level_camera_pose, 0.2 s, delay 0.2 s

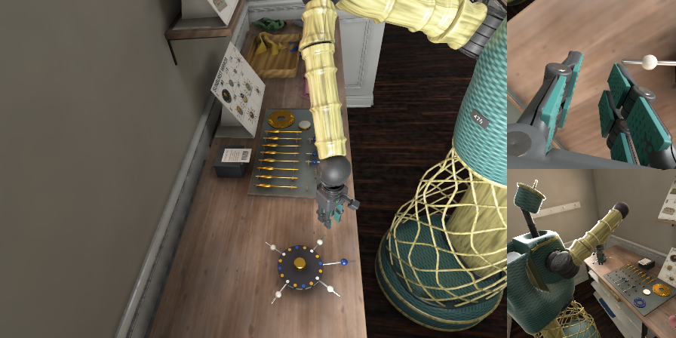R 135 882 569, -1 100 -1, -83 -1 -56, 29. Camera 966, -9 73 67, 99 13 0
R534721392499600499417499444029

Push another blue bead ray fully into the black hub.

R536722411500600500400500500029
